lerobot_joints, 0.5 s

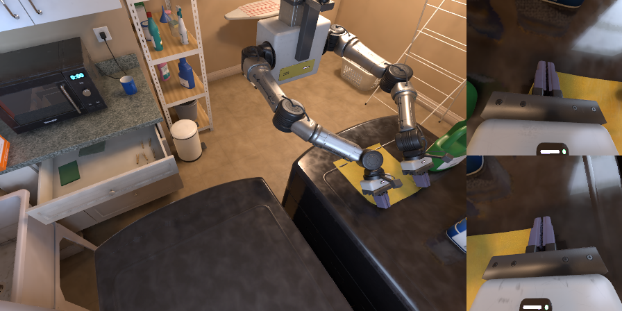R joints 87 10 -104 51 -130 45 65, 808 -91 299, 77 -1 -63, 0 -100 1, 2. L joints 85 13 -98 53 47 -46 -118, 809 109 301, 77 0 -63, 0 -100 0, 2. Torso joints 586. Base. Camera 944 -729 1088, -57 24 -78, 42 91 -3
{"right_j1.pos": 86.6, "right_j2.pos": 10.4, "right_j3.pos": -103.5, "right_j4.pos": 51.3, "right_j5.pos": -130.0, "right_j6.pos": 44.6, "right_j7.pos": 65.2, "right_grip.pos": 2, "left_j1.pos": 84.6, "left_j2.pos": 13.4, "left_j3.pos": -97.8, "left_j4.pos": 53.2, "left_j5.pos": 47.1, "left_j6.pos": -45.8, "left_j7.pos": -118.0, "left_grip.pos": 2, "t1.pos": 586.1, "forward.pos": 0.0, "left.pos": 0.0, "turn_left.pos": 0.0}

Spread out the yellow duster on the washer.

{"right_j1.pos": 84.4, "right_j2.pos": 6.4, "right_j3.pos": -102.8, "right_j4.pos": 41.4, "right_j5.pos": -128.2, "right_j6.pos": 40.1, "right_j7.pos": 60.6, "right_grip.pos": 30, "left_j1.pos": 82.9, "left_j2.pos": 9.4, "left_j3.pos": -97.3, "left_j4.pos": 43.7, "left_j5.pos": 48.5, "left_j6.pos": -41.3, "left_j7.pos": -122.2, "left_grip.pos": 30, "t1.pos": 586.0, "forward.pos": 0.0, "left.pos": 0.1, "turn_left.pos": 0.0}
